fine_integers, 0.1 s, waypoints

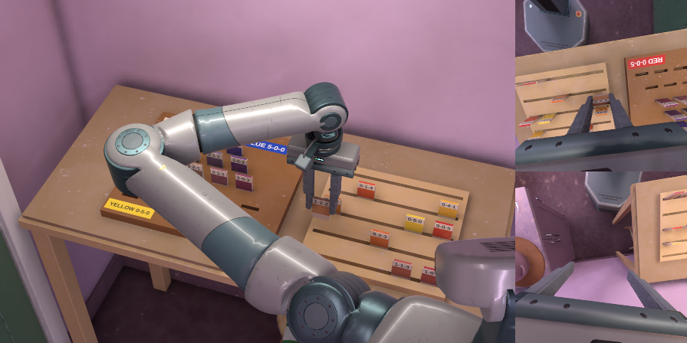R 681 -21 241, 0 0 -100, 0 100 0, 128. L 399 463 117, 1 0 -100, -28 96 0, 37. Base. Camera -500 -86 1316, 54 43 -72, 59 -81 -3
68067,-2101,24095,-7,-31392,31,12800,39939,46346,11741,-4430,31047,-1,3696,0,0,0

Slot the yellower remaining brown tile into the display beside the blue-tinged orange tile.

68082,-2080,24118,-8,-31405,20,12800,39100,48843,13948,-4546,31065,36,2896,2,-45,-2
